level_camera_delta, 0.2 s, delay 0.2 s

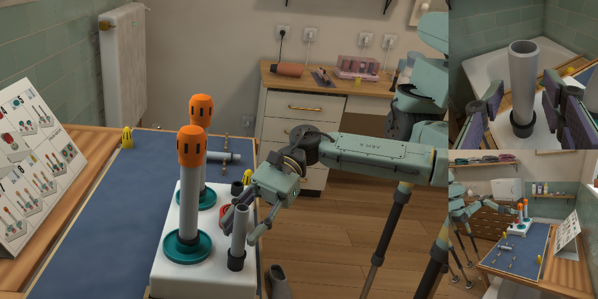R 66 439 541, -56 37 -74, -80 0 60, 44. Base. Camera 603, 3 46 89, 100 -8 0

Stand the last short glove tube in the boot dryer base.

R522481547508506494500 B500500500
